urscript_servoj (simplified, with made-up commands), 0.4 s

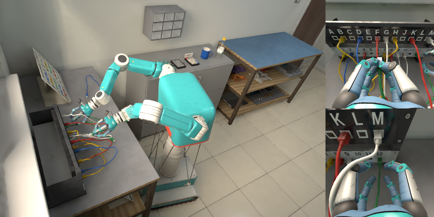R joints 101 39 -98 86 39 -44 -136, 687 -68 113, 81 22 -54, -20 -76 -61, 37, tips 0 -29 124, 22 0 123, 0 22 123, -22 0 123. L joints 128 32 -119 111 47 -79 -91, 579 108 177, 90 22 -37, 42 -62 66, 3, tips 0 1 122, 6 0 122, 0 -15 123, -15 0 122. Torso joints 294. Base. Camera 603 1012 1164, -30 -69 -66, -95 28 14
right: servoj([1.7690, 0.6808, -1.7184, 1.4997, 0.6832, -0.7673, -2.3701])
right: rq_move(179)
right: set_thumb([0.000, -0.029, 0.124])
right: set_index([0.022, 0.000, 0.123])
right: set_middle([0.000, 0.022, 0.123])
right: set_ring([-0.022, 0.000, 0.123])
left: servoj([2.2330, 0.5538, -2.0790, 1.9412, 0.8219, -1.3832, -1.5809])
left: rq_move(249)
left: set_thumb([0.000, 0.001, 0.122])
left: set_index([0.006, 0.000, 0.122])
left: set_middle([0.000, -0.015, 0.123])
left: set_ring([-0.015, 0.000, 0.122])
set_torso([0.294])
set_base([0.000, 0.000, 0.0000])

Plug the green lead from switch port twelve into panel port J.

right: servoj([1.8706, 0.8711, -1.6899, 1.8596, 0.7131, -0.9305, -2.3046])
right: rq_move(180)
right: set_thumb([0.000, -0.026, 0.123])
right: set_index([0.025, 0.000, 0.123])
right: set_middle([0.000, 0.025, 0.123])
right: set_ring([-0.025, 0.000, 0.123])
left: servoj([2.2279, 0.5119, -2.0595, 1.8678, 0.8500, -1.3687, -1.6159])
left: rq_move(255)
left: set_thumb([0.000, -0.023, 0.100])
left: set_index([-0.029, 0.000, 0.089])
left: set_middle([0.003, 0.021, 0.093])
left: set_ring([0.019, -0.003, 0.095])
set_base([0.000, 0.000, -0.0002])
